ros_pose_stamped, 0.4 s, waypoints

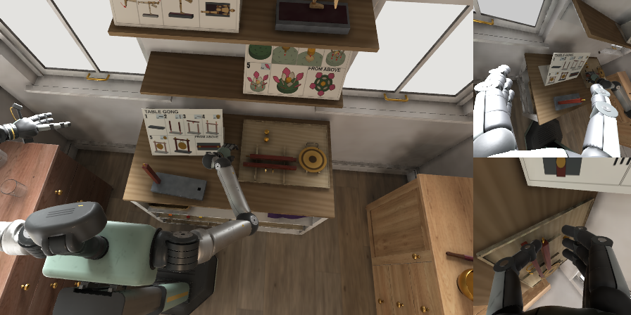R 627 -340 108, 55 -39 -74, 82 5 58, 33, tips 0 -26 145, 23 24 147, 0 24 147, -23 24 147. L 522 364 505, 64 -51 -58, -31 -86 42, 126, tips 0 76 145, 23 -74 147, 0 -74 147, -23 -74 147. Base. Camera 17 -424 1479, 39 4 -92, 9 -100 0
right_pose: {position: {x: 0.6267, y: -0.3405, z: 0.1080}, orientation: {x: 0.687, y: 0.632, z: 0.075, w: 0.351}}
right_gripper: {position: 0.0330}
right_thumb: {thumb_x: 0.0000, thumb_y: -0.0262, thumb_z: 0.1451}
right_index: {index_x: 0.0230, index_y: 0.0242, index_z: 0.1468}
right_middle: {middle_x: 0.0000, middle_y: 0.0245, middle_z: 0.1466}
right_ring: {ring_x: -0.0230, ring_y: 0.0244, ring_z: 0.1467}
left_pose: {position: {x: 0.5221, y: 0.3640, z: 0.5047}, orientation: {x: 0.886, y: -0.063, z: 0.378, w: 0.261}}
left_gripper: {position: 0.1261}
left_thumb: {thumb_x: 0.0000, thumb_y: 0.0757, thumb_z: 0.1449}
left_index: {index_x: 0.0230, index_y: -0.0740, index_z: 0.1466}
left_middle: {middle_x: 0.0000, middle_y: -0.0740, middle_z: 0.1466}
left_ring: {ring_x: -0.0230, ring_y: -0.0740, ring_z: 0.1466}
base: {forward: 0.0000, left: 0.0000, turn_left: 0.000}

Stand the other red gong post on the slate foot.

right_pose: {position: {x: 0.6489, y: -0.4523, z: 0.1003}, orientation: {x: 0.688, y: 0.661, z: -0.125, w: 0.271}}
right_thumb: {thumb_x: 0.0000, thumb_y: -0.0258, thumb_z: 0.1454}
right_index: {index_x: 0.0230, index_y: 0.0245, index_z: 0.1471}
right_middle: {middle_x: 0.0000, middle_y: 0.0242, middle_z: 0.1469}
right_ring: {ring_x: -0.0230, ring_y: 0.0244, ring_z: 0.1470}
left_pose: {position: {x: 0.5219, y: 0.3641, z: 0.5047}, orientation: {x: 0.886, y: -0.063, z: 0.378, w: 0.262}}
left_index: {index_x: 0.0230, index_y: -0.0741, index_z: 0.1465}
left_middle: {middle_x: 0.0000, middle_y: -0.0741, middle_z: 0.1465}
left_ring: {ring_x: -0.0230, ring_y: -0.0741, ring_z: 0.1465}
